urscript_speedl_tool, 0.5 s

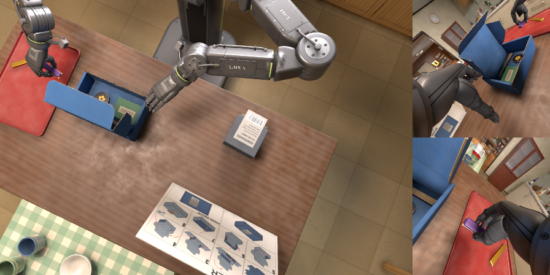R -528 940 354, -1 100 -1, -60 -1 -80, 14, tips 12 24 105, 21 50 105, 5 51 105, -8 35 48, -18 34 43. L -136 871 244, -18 98 -11, 84 21 51, 81, tips 13 11 103, 18 -88 104, 4 -89 105, -10 -90 102, -24 -87 86. Base. Camera 1047, 1 99 13, 100 -1 0

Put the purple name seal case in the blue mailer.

speedl(in_tool([0.208, -0.057, -0.010, 0.01, 0.00, -0.26]), a=5) # right
rq_move(255) # right
set_thumb([0.000, 0.000, 0.000]) # right
set_index([0.000, 0.000, 0.000]) # right
set_middle([0.000, 0.000, 0.000]) # right
set_ring([0.000, 0.000, 0.000]) # right
set_little([0.000, 0.000, 0.000]) # right
speedl(in_tool([0.000, 0.000, 0.000, 0.00, 0.00, 0.00]), a=5) # left
rq_move(0) # left
set_thumb([0.000, 0.000, 0.000]) # left
set_index([0.000, 0.000, 0.000]) # left
set_middle([0.000, 0.000, 0.000]) # left
set_ring([0.000, 0.000, 0.000]) # left
set_little([0.000, 0.000, 0.000]) # left
set_base([0.000, 0.000, 0.000])
